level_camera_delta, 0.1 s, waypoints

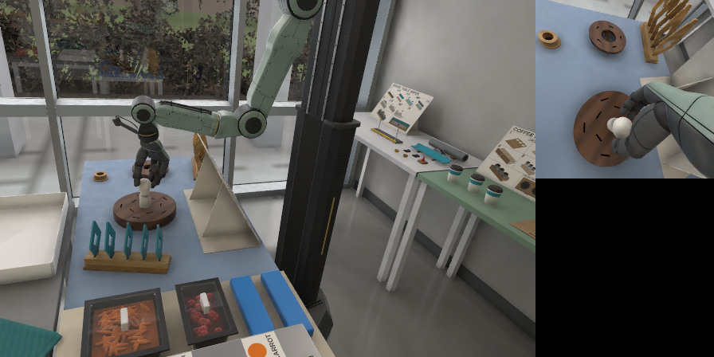R -359 597 1096, -18 90 -40, 36 44 82, 51, tips 19 21 149, 31 91 149, 8 91 150, -14 49 79. Base. Camera 1486, 5 44 90, 99 -11 0

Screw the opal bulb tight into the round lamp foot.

R498500500500447500501t500500500i500500500m500500500r500500500 B500500500
